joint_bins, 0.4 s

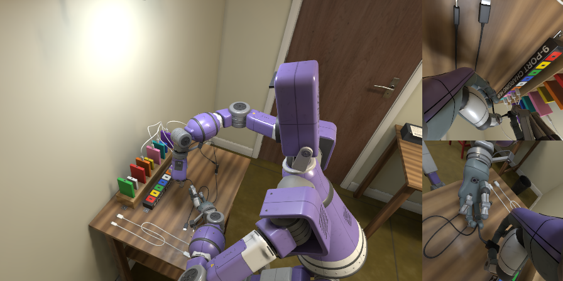R joints 113 22 -92 81 99 -73 -51, 518 -24 120, 9 -31 -95, -28 91 -32, 5, tips 18 33 106, 18 60 108, 7 46 62, -11 43 56. L joints 83 49 -103 125 -32 -37 -78, 459 0 113, 74 -61 28, -10 31 94, 20, tips 15 -29 125, 24 -64 125, 6 -64 125, -10 -40 66. Torso joints 399. Base. Camera 175 666 1049, 24 -71 -66, -92 -38 8

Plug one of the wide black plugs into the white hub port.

128 128 128 129 127 128 128 0 128 128 128 128 128 128 128 128 128 128 128 128 128 128 128 128 128 128 128 55 128 128 128 128 128 128 129 127 128 128 128 128 128 128 128 128
